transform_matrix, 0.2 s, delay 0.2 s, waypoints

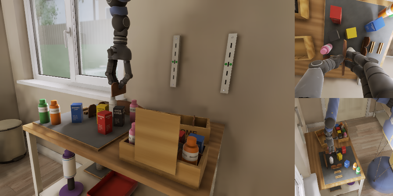R 758 -43 177, -1 4 -100, -9 100 4, 0, tips 0 -11 175, 15 11 177, -15 10 177. Base. Camera 178 -525 300, 85 48 -24, 50 -87 4
matrix: -0.996 -0.086 -0.007 0.758 -0.087 0.995 0.041 -0.043 0.004 0.041 -0.999 0.177; gripper: 0.000; thumb: 0.000 -0.011 0.175; index: 0.015 0.011 0.177; middle: -0.015 0.010 0.177
base: 0.000 0.000 0.000

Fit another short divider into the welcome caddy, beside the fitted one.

matrix: -0.994 -0.105 -0.006 0.781 -0.105 0.994 0.036 -0.190 0.002 0.037 -0.999 0.178; thumb: 0.000 0.010 0.164; index: 0.015 -0.007 0.170; middle: -0.015 -0.006 0.170
